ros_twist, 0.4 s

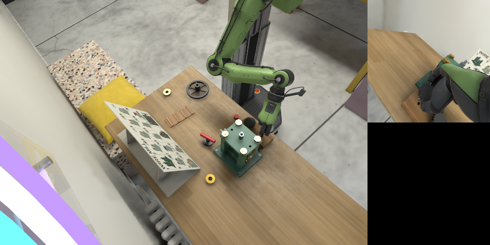R 387 -390 123, 5 0 -100, 32 -95 1, 41, tips 15 19 124, 24 75 125, 6 75 125, -10 43 55. Base. Camera 620 -896 1071, -45 23 -86, 62 78 -11

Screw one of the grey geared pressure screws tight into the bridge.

twist: {linear: {x: 0.078, y: 0.024, z: 0.026}, angular: {x: -0.08, y: -0.47, z: 0.63}}
gripper: {position: 0.026}
thumb: {thumb_x: 0.000, thumb_y: 0.000, thumb_z: 0.000}
index: {index_x: 0.000, index_y: 0.000, index_z: 0.000}
middle: {middle_x: 0.000, middle_y: 0.000, middle_z: 0.000}
ring: {ring_x: 0.000, ring_y: 0.000, ring_z: 0.000}
cmd_vel: {linear: {x: 0.000, y: 0.000}, angular: {z: 0.000}}
